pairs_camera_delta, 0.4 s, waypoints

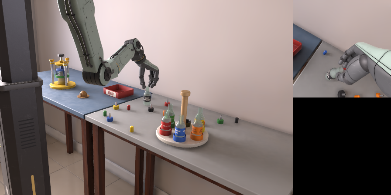R 4 -69 1578, -3 95 32, 78 -18 60, 27, tips 19 33 148, 30 80 149, 8 79 149, -13 49 79. Base. Camera 561, 4 -95 -32

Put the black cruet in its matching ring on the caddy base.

position x=-1 y=+14 z=+5 rotation rx=+0.1 ry=+0.0 rz=+0.0 grip=-12 thumb thumb_x=+0 thumb_y=+6 thumb_z=+0 index index_x=+0 index_y=-5 index_z=+0 middle middle_x=+0 middle_y=-7 middle_z=+0 ring ring_x=+0 ring_y=+0 ring_z=+0 | base forward=+0 left=+0 turn_left=+0.0
